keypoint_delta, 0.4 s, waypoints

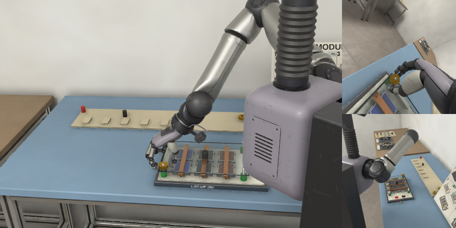R -52 636 958, -4 100 0, -100 -4 -2, 31, tips 12 17 104, 20 61 105, 5 61 106, -8 34 55. Base. Camera 694, -2 45 89, 100 5 0

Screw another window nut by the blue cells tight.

R500500501488500499510501500t500505500i500496500m500493500r500500500 B500500500
